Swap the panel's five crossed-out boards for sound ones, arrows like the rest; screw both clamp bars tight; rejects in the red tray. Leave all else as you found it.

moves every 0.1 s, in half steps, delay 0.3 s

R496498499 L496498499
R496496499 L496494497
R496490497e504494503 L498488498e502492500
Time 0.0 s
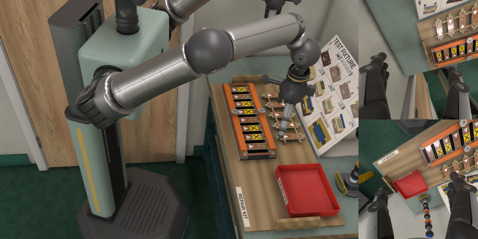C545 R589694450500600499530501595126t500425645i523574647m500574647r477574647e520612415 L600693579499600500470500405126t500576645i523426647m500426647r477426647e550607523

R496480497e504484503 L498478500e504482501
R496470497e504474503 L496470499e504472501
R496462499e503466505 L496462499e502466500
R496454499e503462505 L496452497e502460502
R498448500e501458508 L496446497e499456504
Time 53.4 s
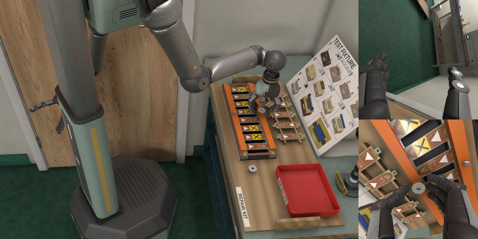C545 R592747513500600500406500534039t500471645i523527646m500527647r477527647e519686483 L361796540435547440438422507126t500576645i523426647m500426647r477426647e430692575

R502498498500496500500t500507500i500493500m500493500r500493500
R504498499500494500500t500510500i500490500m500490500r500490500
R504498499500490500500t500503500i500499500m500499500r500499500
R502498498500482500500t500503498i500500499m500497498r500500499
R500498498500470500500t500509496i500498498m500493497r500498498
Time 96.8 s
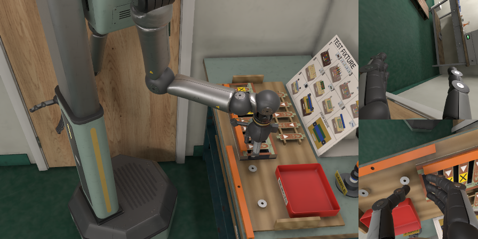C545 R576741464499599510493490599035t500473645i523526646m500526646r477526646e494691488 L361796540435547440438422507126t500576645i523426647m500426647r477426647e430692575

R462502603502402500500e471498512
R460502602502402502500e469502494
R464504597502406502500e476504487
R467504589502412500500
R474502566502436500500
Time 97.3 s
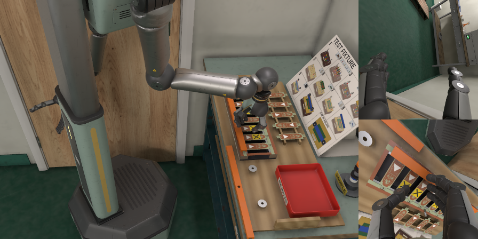C545 R572742492491600505416490553036t500473645i523526646m500526646r477526646e489691490 L361796540435547440438422507126t500576645i523426647m500426647r477426647e429692575

R483502543502460500500
R490500520502480500500e497500493
hold
hold
R500500500500500500500
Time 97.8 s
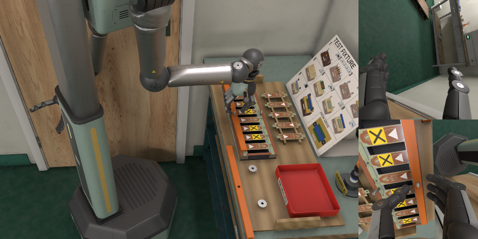C545 R565743511490599499401490493036t500473645i523526646m500526646r477526646e487691489 L361796540435547440438422507126t500576645i523426647m500426647r477426647e430692575

hold
hold
R498498498
hold
hold
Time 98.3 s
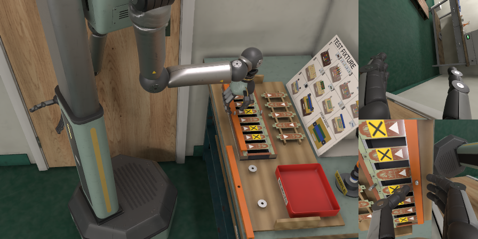C545 R565743511490599499401489492036t500473645i523526646m500526646r477526646e487691488 L361796540435547440438422507126t500576645i523426647m500426647r477426647e429692575

hold
R501516496
R501532494
R501534494
R498526498
R498514498
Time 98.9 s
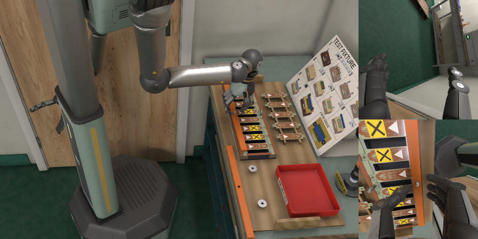C545 R565747511489599499401489492036t500473645i523526646m500526646r477526646e487691486 L361796540435547440438422507126t500576645i523426647m500426647r477426647e429692575

hold
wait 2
Rt500503500i500498500m500497500r500497500
Rt500506500i500494500m500494500r500493500
Rt500510500i500491500m500491500r500490500
Rt500508500r500493500
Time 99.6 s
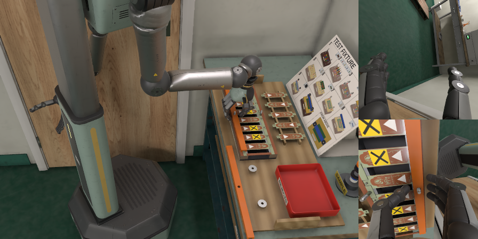C545 R565751510490599499401489492035t500473645i523525646m500526646r477525646e488692484 L361796540435547440438422507126t500576645i523426647m500426647r477426647e429692575

Rt500505499i500498500m500498500r500498500
Rt500511496i500496499m500495499r500495498
Rt500518492i500492497m500492497r500491496
Rt500518492i500491497m500491497r500490496
R498496500t500518492i500489496m500489496r500488496
R498494500
R498488500
